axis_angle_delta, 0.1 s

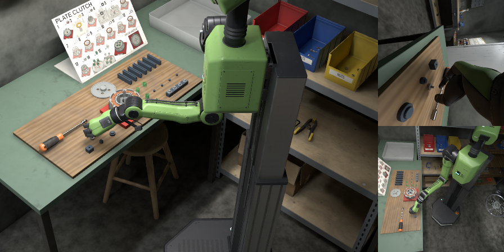R 533 -187 901, 53 -52 -67, 72 70 2, 9, tips 15 30 124, 15 64 125, 6 44 74, -10 40 66. Base. Camera 273 1277 2317, -6 -72 -69, -100 5 4

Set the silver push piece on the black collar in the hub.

position: -0.5 0.5 -0.1; rotation: -0.70 -0.58 0.43 7.0; thumb: 0.0 0.0 0.0; index: 0.1 0.0 0.0; middle: 0.0 0.0 0.0; ring: 0.0 0.0 0.0
